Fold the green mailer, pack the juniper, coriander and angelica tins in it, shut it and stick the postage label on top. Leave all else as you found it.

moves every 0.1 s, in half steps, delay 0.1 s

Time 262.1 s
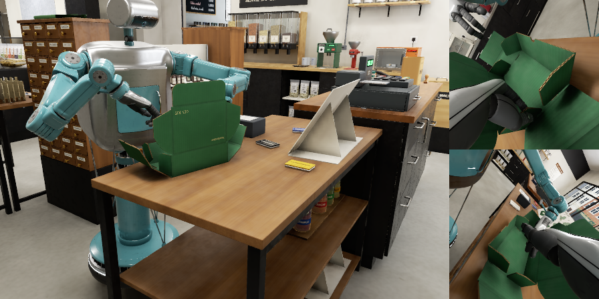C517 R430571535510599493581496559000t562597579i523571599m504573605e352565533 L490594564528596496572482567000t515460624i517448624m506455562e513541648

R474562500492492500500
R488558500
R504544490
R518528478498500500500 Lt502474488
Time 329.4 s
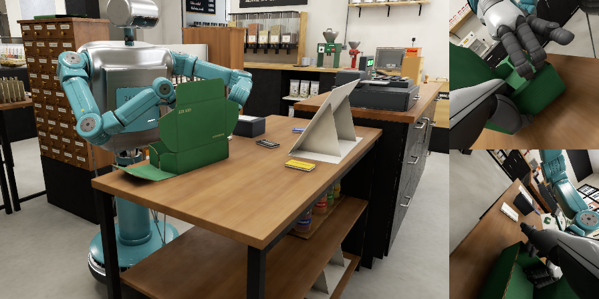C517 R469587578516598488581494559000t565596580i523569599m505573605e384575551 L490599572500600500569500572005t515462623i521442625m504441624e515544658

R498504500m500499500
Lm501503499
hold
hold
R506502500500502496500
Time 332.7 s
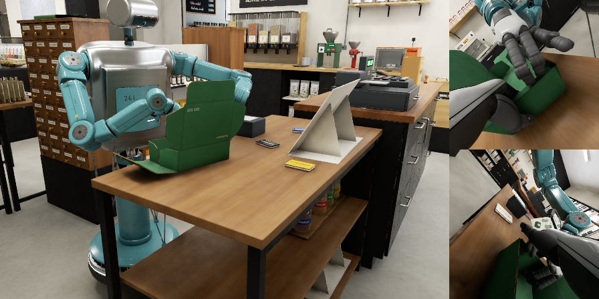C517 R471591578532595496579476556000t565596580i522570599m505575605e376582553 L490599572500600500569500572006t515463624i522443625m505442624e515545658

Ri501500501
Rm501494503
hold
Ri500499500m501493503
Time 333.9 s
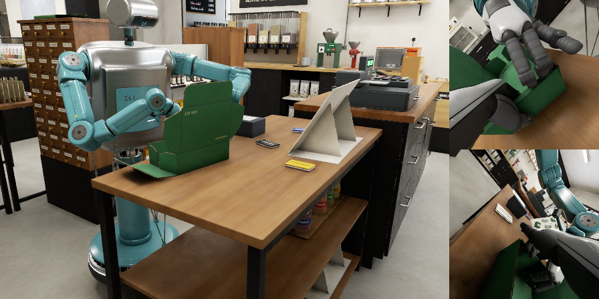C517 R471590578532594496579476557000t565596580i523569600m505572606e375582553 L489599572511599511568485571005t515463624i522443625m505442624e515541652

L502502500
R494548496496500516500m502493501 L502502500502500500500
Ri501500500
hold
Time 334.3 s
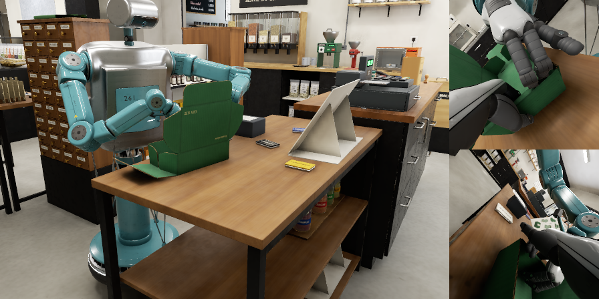C517 R471591578533594495579475556000t565596580i522570599m505573606e375582553 L489599572512599512568483571006t515463624i522443625m505442624e514540651

R492546498
hold
Rm501492501 Lt502493498i499505498m500501500
Lt500501500i500501500m500501500
Ri500499500 Li500499500m500499500
Lt500501500i500499500m500498500
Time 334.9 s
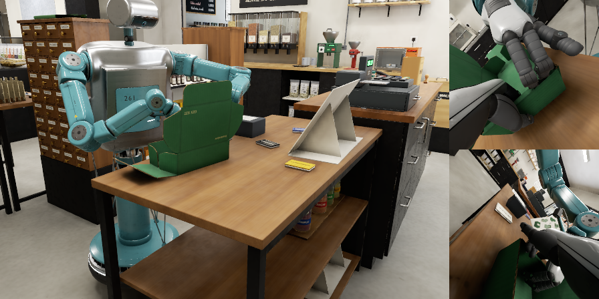C517 R471591578533594495579475556000t565596580i523570599m505573606e375582553 L489599572512599512568483571006t515463624i521442625m505441624e514540651

Lt500502500i500498500m500497500
Lt500503500i500497500m500497500
Rm501491501 Lt500509500i500492500m500492500
Li500493500m500494501
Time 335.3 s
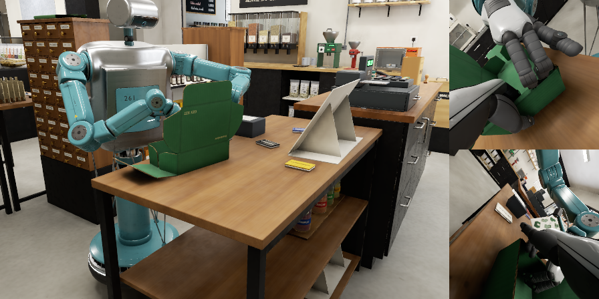C517 R471591578533594495579476556000t565596580i523570599m505573606e375582553 L489599572512599512568483571012t515466624i522440625m505438624e514540651

Lm499497501
hold
Rm500491500
Ri499499500
R492532496 L502494498496498504500t500505500i500495500m500495500
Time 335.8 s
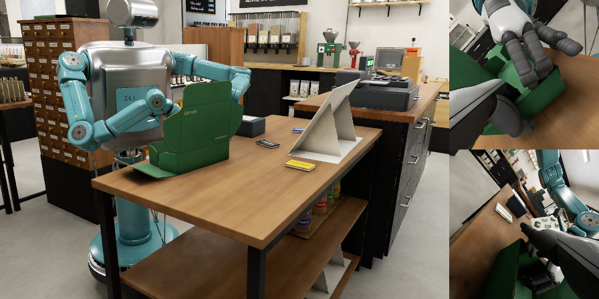C517 R471591578533594495579476556000t565596580i523570599m505573606e375582553 L489599572512599512568483571026t515473624i522433625m504433625e514540651

R492510492 L504478496488496512500t500511500i500490500m500489500
R486488480496498516500m501490500 L506460496482494518500t500504500i500496500m500495500
R479472460500496514500i501500500m501491499 L506446498478492520500t500506500i500494500m500494500
R471458442502496510500i501501500m500502499 L502438502480494518500t500509500i500491500m500491500
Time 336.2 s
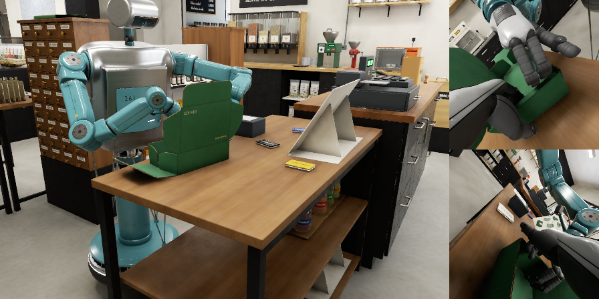C517 R470590577529596495580479557000t565596579i522569599m505569606e376581552 L490596572506600507568490573039t515480624i522426625m504426625e516541655

R459462423504494510500m500507500 L502436504486496514500t500514500i500486500m500487500
R455466413506494510500m500508500 L500436500492498510500
R453468407508494510500 L498438498496500504500e504474502
R451468409508494510500 L498454498e504474498
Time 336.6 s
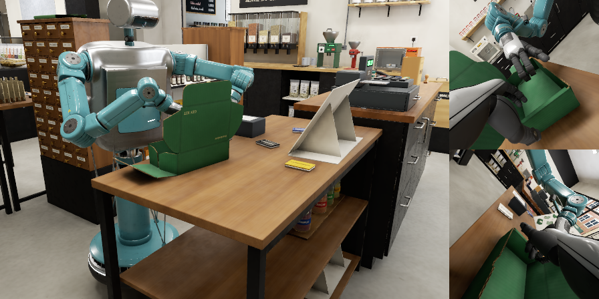C517 R461582562521598498579484560000t565596579i523570599m505570606e373574543 L490582571495600494565508576064t515492624i522413626m504414625e517539662

R447468413506496510500
R441470419504500508500 L500498500
R433470425504506506500
R427470429504510506500 L480500488502500498500
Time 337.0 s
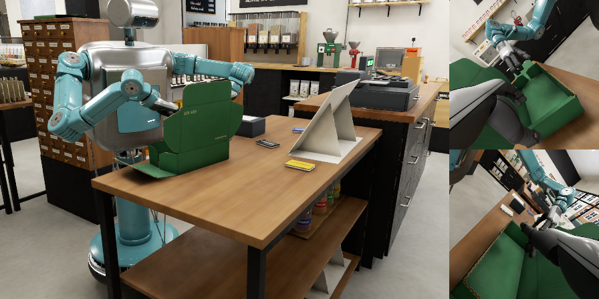C517 R452576546516599503578486561000t565596579i523570599m505572606e366567536 L489576571494600494565509576068t515494624i522412625m504412625e518535661

R427470429502510506500 L447500467506500494500
R427470429502510506500 L427510457508500494500
R425470429502510506500 L433528461508500494500
R425470431502510504500 L456552473
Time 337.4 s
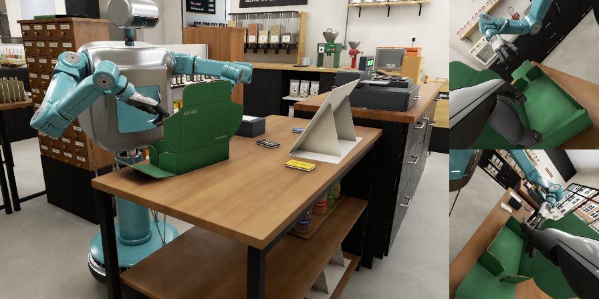C517 R435569529512599504583488555000t565596579i523570599m505572606e355562531 L481576566497600497565504576068t515494624i522412625m504412625e516535653

R427470431502512504500 L478576488502500498500e488528482
R443476447502510504500 L492588496e492534496
R470488474 L498582500
L500568502
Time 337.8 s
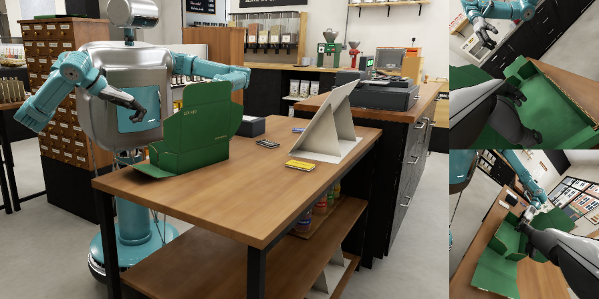C517 R420563516510599505587489549000t565596579i523570599m505572606e346556528 L474590562499600500565501576068t515494624i522412625m504412625e513539648

R502500500500500502500 L502552502
L500532500
L500514500
R500502500
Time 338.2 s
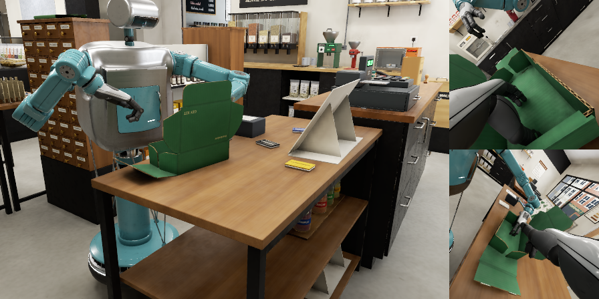C517 R419562515509599505587490548000t565596579i523570599m505572606e346556528 L474601563499600500565501576068t515494624i522412625m504413625e512545648

Lm500499500
hold
L500506500t501500500
L500510500m501498500
L500516500t501499500
L502522502m500498501
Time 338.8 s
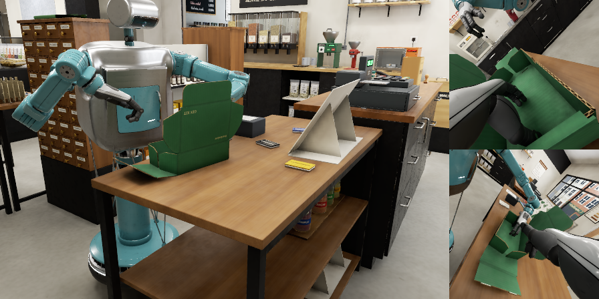C517 R419562515509599505587490548000t565596580i523570599m505572606e346556528 L474601562499600499565501576069t515496624i522412625m504413625e512545648

L502526502
L502528502i499500500m500497501
Lt500497501
Lt500496501
Lm499496501
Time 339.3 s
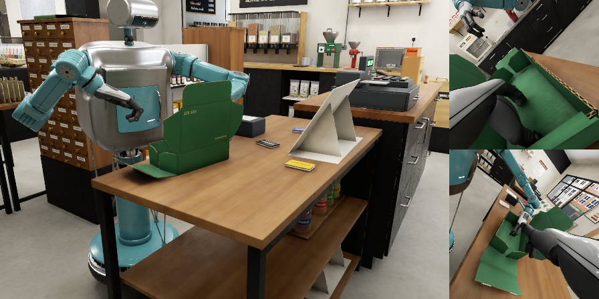C517 R419562515509599505587490548000t565596579i523570599m505572606e346556528 L474601562499600499565501576069t516497624i521412625m505414625e512546647

Lt500495500m499495501
Rt502497502i500501503
Rt511478515i499506515m499504505 Lt500494500m499494501
Rt506447533i499520524m499514513
Rt478421541i499530519m499522516 Lt499494501
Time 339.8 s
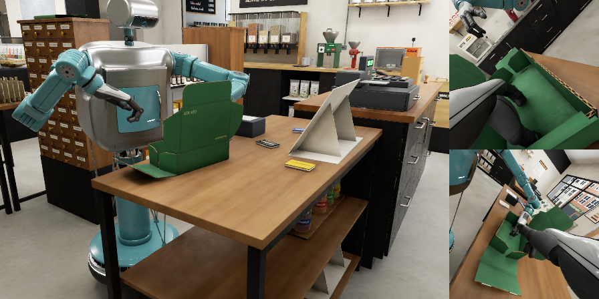C517 R419562515509599505587490548000t569590584i523572606m505573607e346556528 L474601562499600499565501576069t515497624i521412625m504413625e512546647

Rt443415528i499526508m499527513 Lt499493501m499494502
Rt451447513m500519506
Rt468471499m500511502 Lm499493502
Rt487488497i500501500 Lt499493501
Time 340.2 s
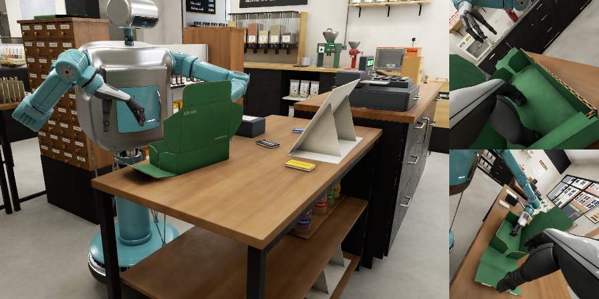C517 R419562515509599505587490548093t525496626i521605624m504604625e346556528 L474601562499600499565501576069t515496624i521412625m504413625e512546647

Lt499492501
L502532504
R506510494504502494500t499507501i500492501m500494500 L502534502t499496500i500501500m499495501
R510526488510506482500t499511501i500488501m500489500 L502536502t500495500i500503500m499500500
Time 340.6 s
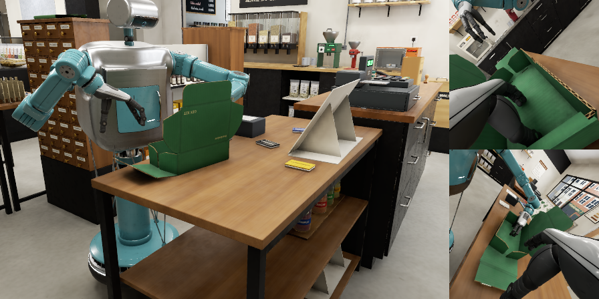C517 R419562515509599505587489548096t516488623i521605624m504606625e346556528 L474601562500600499565501576069t515496625i521412625m504413625e512545647

R508540480514508472500t499508501m500488500e480546526 Lt500491500i500506500m500502500
R498544474515510468500t500505500i500498499m500495500
R492546472515510468500i500500499m500497500 L504536506t500491500i500504500
R488548470514510470500t500506501i500499500 Lt500492500i500502500m500499500
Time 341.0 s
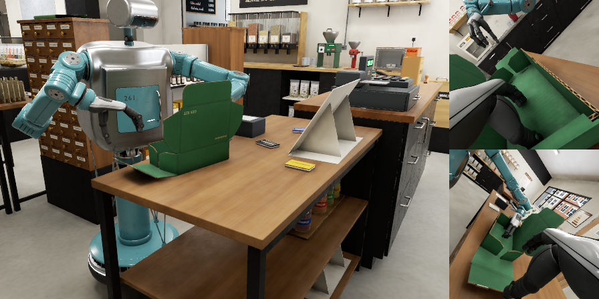C517 R420569512529595513585468541081t515499624i521594626m504595625e342563533 L474601562500600499565501576069t515498624i521414625m505415625e512546647

R488552472514510470500t500501500i500499500 L504538506t500494500i500501500
R488556474512508470500 Lm500498501
R494562484510506472500 Li500500501
R506564498510504478500 Lt500495501
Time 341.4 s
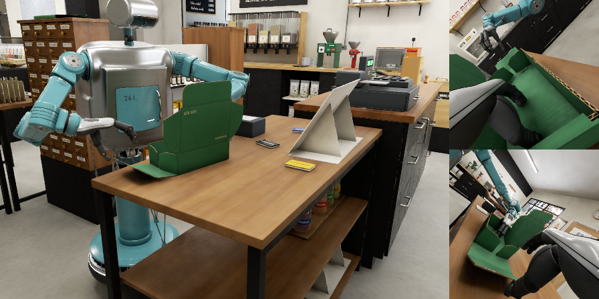C517 R418578507548586519579449533077t515501625i521593626m504594625e337572539 L474601562499600499565501576069t515498624i521413625m505415624e512546647

R520556514508502486500
R532540527504502492500 Lt500496501
R539528537502500496500e514530526 Li500499500
R541522539500500498500e516526526
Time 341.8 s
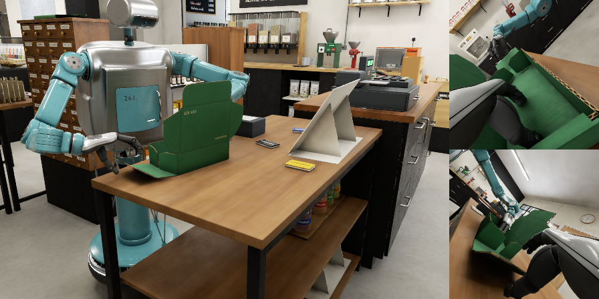C517 R421589510558578523573438528078t515500624i521593626m504594625e338579546 L474601562499600499565501576069t516498624i521414626m505415625e512546647

R543520539500500498500 Lm499497500
R543520539
R541518537502500498500
R539510537502500496500
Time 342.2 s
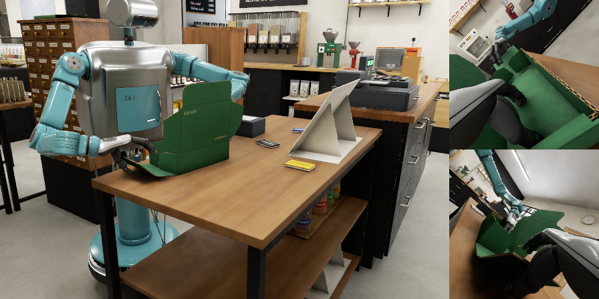C517 R431593520560577523572436528078t515500624i521593626m504594625e341584551 L474601562499600499565501576070t516498624i521414625m504413625e511546647

R534500531502498496500
R526488520502492496500 Lt500494500i500499500m500499500
R516478506502488498500 Li499500500
R514474504502486498500t500501500 Li500501500
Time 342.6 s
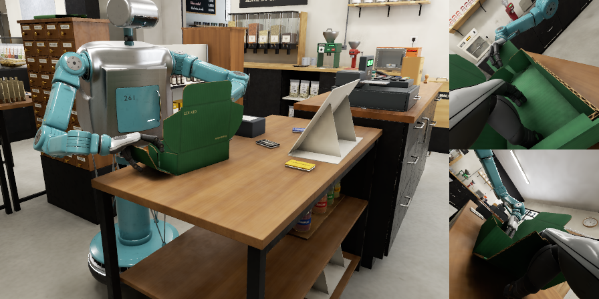C517 R436591525561575526569434530078t515500624i521593626m504593625e344586552 L474601562499600499565501576070t516498624i521413625m504413625e511546647

R516472506502486498500 Lt500495501i500500501m500500501
R518474510500488498500
R520476510502488498500 Lt499496501
R522480512502488498500t500501500
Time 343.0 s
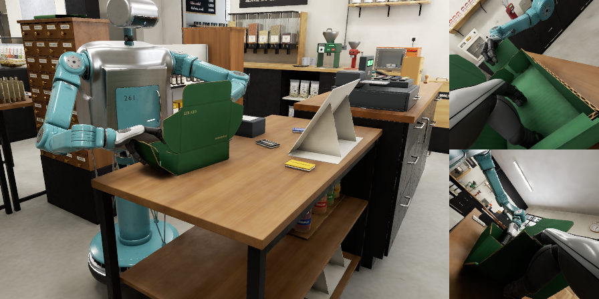C517 R439586528559574532565433535078t515500624i521593626m504593625e348583549 L474601562499600499565502576070t516498624i521414626m504413625e512546647

R522482512502486498500 Lt500494500
R522484514500486498500 Lt500491500i500502499m500501500
R524488514500486500500
R526490516502488500500t500502501 Lt500492501i500501500
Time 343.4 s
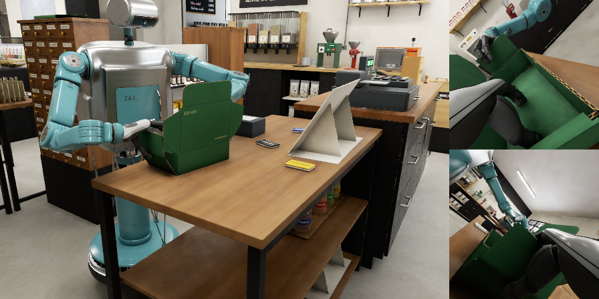C517 R442582531557573538561432540079t515499624i521593626m504593625e353581546 L474601562499600499565502576070t516498624i521414626m504413625e512546647

R526494516502488498500t500503501e534496499 Lt500493501m500500501
R526496516502488498500 Lt499494501i500500501
R520502512500490502500t499500500
R512506504496494506500t500506501i500496501m500498500 Lt499495500
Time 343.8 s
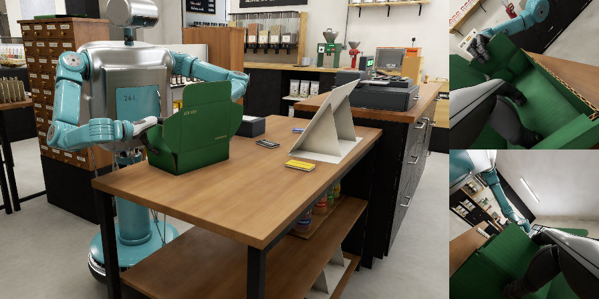C517 R447580535554572544556431546079t516499625i521593626m504593625e360580546 L474601562499600499565501576070t516498624i521414626m504413625e512546647

R506510498492498510500 Li500499500m500499500
R504510498490500514500i500497500m500498500
R504512498488500514500
R504512498488500514500
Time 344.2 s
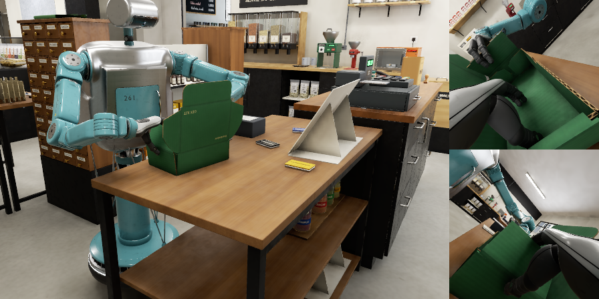C517 R448581536547579540560438551073t516503625i521590626m504592625e361578544 L474601562499600499565501576070t516498624i521413625m504413625e512546647

R504512498488500516500i500498500m500499500
R504512498486500518500 Lt500496501
R504514498486500520500t500503500
R504514498486500520500m500499500
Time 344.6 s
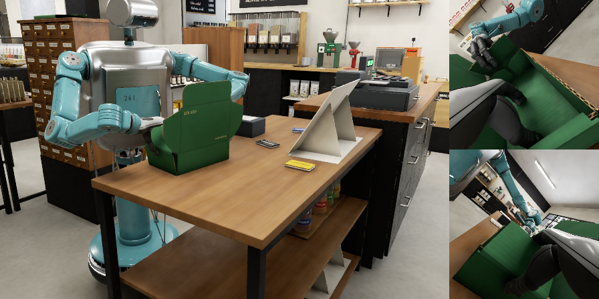C517 R448583535539586532566449556072t515503625i521590626m504591625e361575541 L474601562499600499565501576070t516498624i521413625m504413625e512546647

R504510498490500514500
R502506498494500506500t500504500i500497500m500499500
R502506498t500505500i500496500m500498500
Rt500506500i500495501m500497500
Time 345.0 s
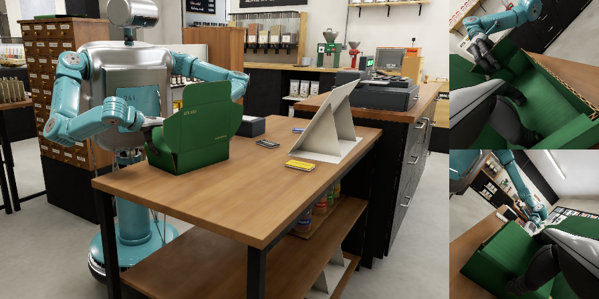C517 R448584535530592525570461559069t515505625i521589626m504590625e362573540 L474601562499600499565501576070t516498624i521413625m504413625e511546647

Rt500508500i500495501m500497500
Rt501509500i500494500m500497500
Rt501511500
R504504498502500498500t501509500i500496500
R502498496510500490500t500503500i500501500m500501500
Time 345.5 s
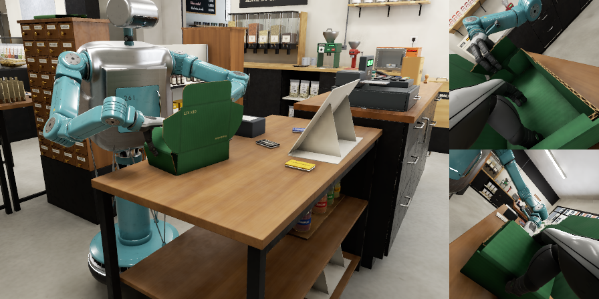C517 R447584535530592525570461559065t515506625i521585626m504586625e361573540 L474601562499600499565501576070t516498624i521414625m504413625e512546647

R500492494518500480500t500499500i500503501m500502500
R490492482522504474500t500498500i500503500m500503500
R478498472520508474500t500498500i500502500m500503500
R469508461518512476500
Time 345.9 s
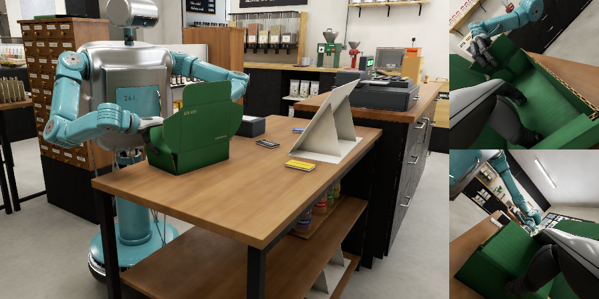C517 R447582534541585534566447554069t515503625i521588626m504588625e360575541 L474601562499600499565501576070t516498624i521414625m504413625e512546647

R465512457516514480500t500499500i500501500m500499500e472522518
R461502451508516490500t500504500i500498500m500497500e470512510
R455488445500518500500t500509500i499495500m500496500
R447474437492516512500t501518500i499489500m500494499
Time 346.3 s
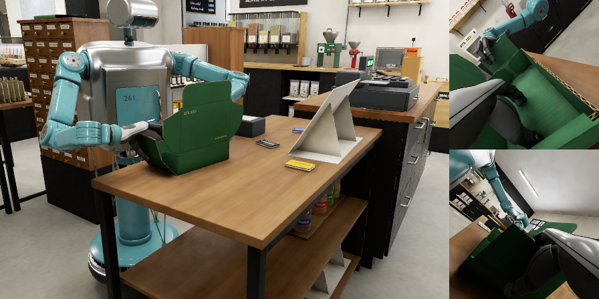C517 R440583526555575537562434542071t515502625i521588626m504588625e353579544 L474601562499600499565501576070t516498624i521414625m504413625e512546647

R443460437490514522500t501519499i500488499m500492499
R441438455486514528500t500497499i500501499m499500500
R440428475486514530500t499496500i500502500m500498501 L504540506
R446452475486514530500t499495500
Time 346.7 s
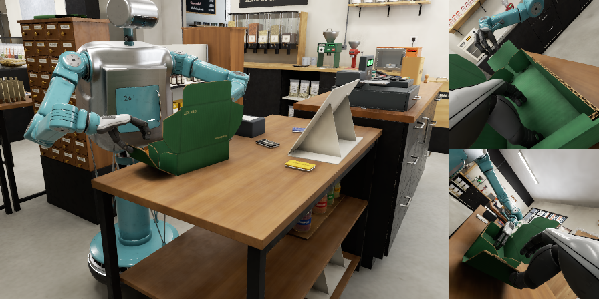C517 R427574514549584525574445538046t516518625i521578625m504581625e344572538 L474601562499600499565501576070t516498624i521414625m504413625e512546647

R459484467488514528500m500498500e474466482
R478502474494510520500
R494502486
hold
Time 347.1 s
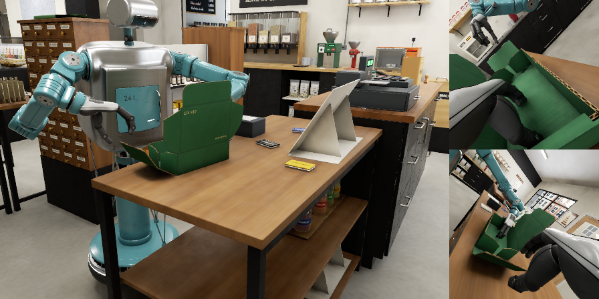C517 R417568509534593514586463535052t515513625i521580626m504580625e337565534 L474601562499600499565501576070t516498624i521414625m504413625e511546647

hold
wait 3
R506504496
hold
hold
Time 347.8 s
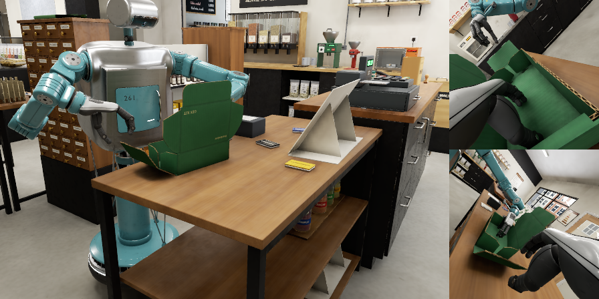C517 R418568509533593514587464535052t515513625i521580626m504580625e338565534 L474601562499600499565501576070t516498624i521414625m504413625e511546647

hold
R496516490496504512500t500505500i500495500m500495500
R490532484492508522500
R494546488492508520500t500501500i500499500m500499500
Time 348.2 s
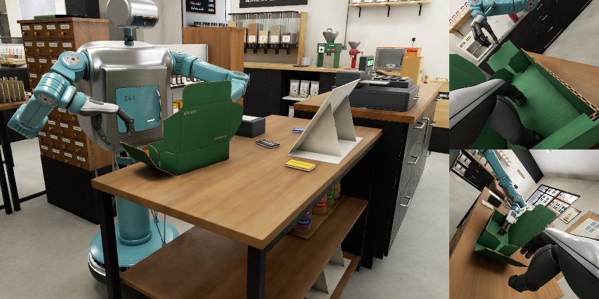C517 R417570508529595511589469534047t515516625i521578626m504578625e337564534 L474601562499600499565501576070t516498624i521414625m504413625e511546647

R504558496496504512500t500507499i500495499m500498499
R512568504500502502500t500501500i500499500m500499500
R518566510502500496500t500504500i500497500m500498500
R526532518502496492500t500498500i500501500
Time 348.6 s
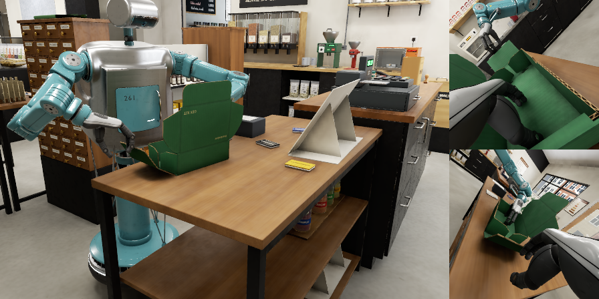C517 R417582508523597508592476532040t515520624i521575625m504575625e336566535 L474601562499600499565501576070t516498624i521414625m504413625e511546647

R536492527502492492500t500499500
R539470533502490492500m500501500 L504540508
R541468535504488492500
R549470541506484490500
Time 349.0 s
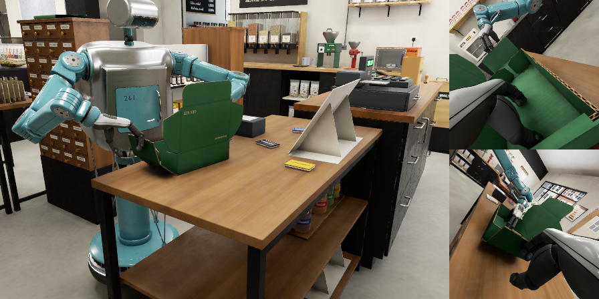C517 R424580514528595511588470536041t515519624i521575625m504575625e338569537 L474601562499600499565501576070t516498624i521414625m504413625e511546647

R557472545508480486500e552510501
R563482551508478486500e558516507
R567492551508478486500
R567506553508478486500
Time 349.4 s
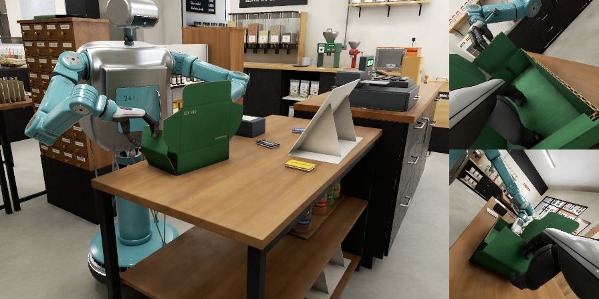C517 R436575525534592520579460547041t515519624i521575625m504575625e348570537 L474601562499600499565501576070t516498624i521414625m504413625e511546647

R563520549510480486500
R549536539508482490500i501501500
R536544525504484496500t500497500i501504500m500502500
R518538510494490508500i501505501
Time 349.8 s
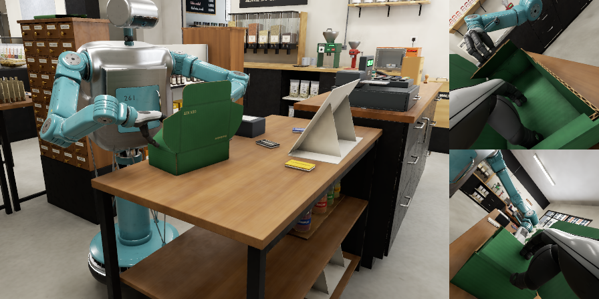C517 R447579534538587530568451555041t515519624i521574625m504575625e359573539 L474601562499600499565501576070t516498624i521414625m504413625e511546647

R504526502486496518500i500505501
R498522498480498524500i500503500m500501500
R496520498480498526500t500504500i500498500m500497500
R498518496482498522500t500506500i500495500
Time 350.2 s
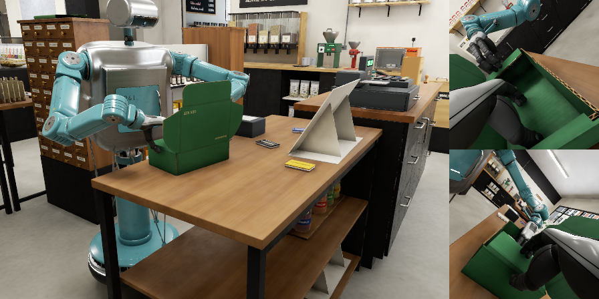C517 R447584535526594522571465562048t515516624i521579625m504579625e361572539 L474601562499600499565501576070t516498624i521414625m504413625e511546647

R500518494486500518500i500493500m501493500
R500516492488500514500t500504500i500494500m501490500
R500514494490500512500t500504500i500494500m500501500
R500514494492500512500t500499500i500494500m500503500
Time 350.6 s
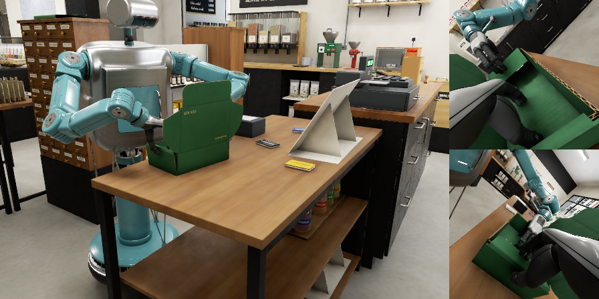C517 R446587534515598512574480565035t515522624i521572626m504572625e363569537 L474601562499600499565501576070t516498624i521414625m504413625e511546647

R500516494490500512500i500494500
R500516494488500516500t501506499i500495499m500495500
R498518492486500518500
R498522492484500520500 Lt500495500
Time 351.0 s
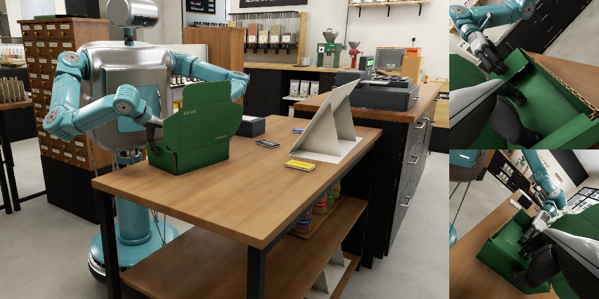C517 R446587534507600505575491566033t515524624i522571626m504575625e364567535 L474601562499600499565501576070t516497624i521413625m504413625e511546647

R496524490486502520500
R496526488496502510500 Li500501500
R496530486506502498500 Li500501500
R498524488512500488500 Lt500497501
